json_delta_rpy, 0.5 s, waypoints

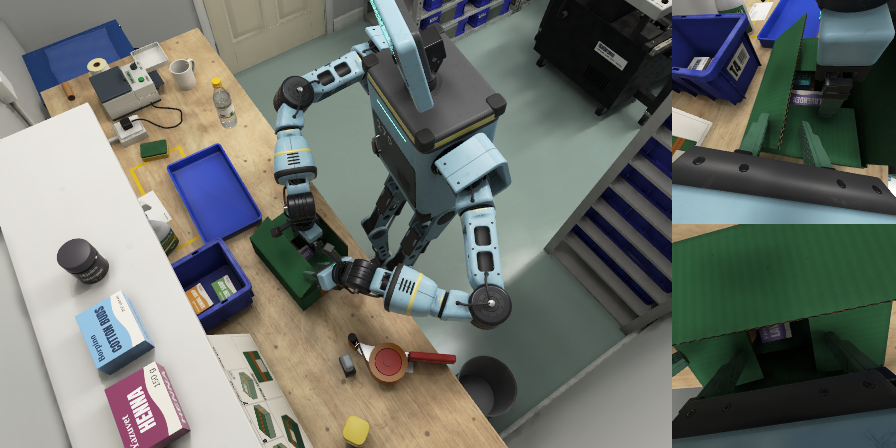R 428 106 106, 0 -1 -100, 27 -96 1, 110. L 452 222 146, 42 -61 -67, -91 -27 -32, 43. Base. Camera 599 754 1398, -19 -45 -87, -91 42 -2

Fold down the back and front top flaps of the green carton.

{"right": {"position": {"x": 0.4, "y": 0.6, "z": -1.3}, "rotation": {"roll": 0.2, "pitch": 0.1, "yaw": -0.1}}, "left": {"position": {"x": -4.9, "y": -2.4, "z": -21.6}, "rotation": {"roll": -7.4, "pitch": 24.8, "yaw": -2.1}, "grip": 0.40}, "base": {"forward": 0.2, "left": 0.1, "turn_left": 0.0}}
